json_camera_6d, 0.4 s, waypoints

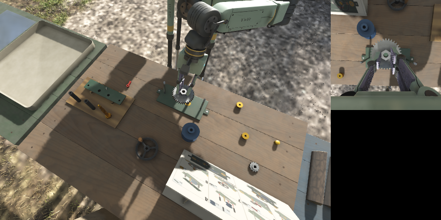R 73 -82 601, -12 66 74, -90 -39 21, 24. Base. Camera 1496, -2 -41 -91
{"arm": {"position": [0.073, -0.082, 0.601], "rotation": [-0.428, 0.638, -0.640, -0.896, -0.393, 0.208], "gripper": 0.024}, "base": [0.000, 0.000, 0.000]}

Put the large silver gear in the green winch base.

{"arm": {"position": [0.106, -0.095, 0.619], "rotation": [-0.445, 0.631, -0.636, -0.887, -0.408, 0.216], "gripper": 0.000}, "base": [0.000, 0.000, 0.000]}
